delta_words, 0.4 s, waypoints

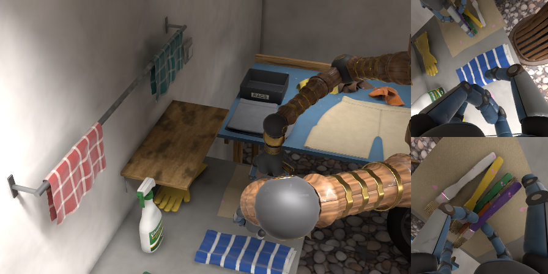R 219 1257 1397, -1 100 0, -98 -1 18, 14, tips 0 -17 163, 124 0 173, 1 17 163, -123 0 173. L 143 1107 1075, 1 88 47, 100 0 -2, 38, tips 0 30 175, -27 0 110, 0 -27 179, 12 0 139. Base. Camera 2206, -1 59 81, 100 1 0

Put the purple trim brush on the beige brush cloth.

R down 8 close 14t500504498i496500502m500496497r502500501 L right 0 open 1t500500500i501500504m500500500r505500489 B500500500
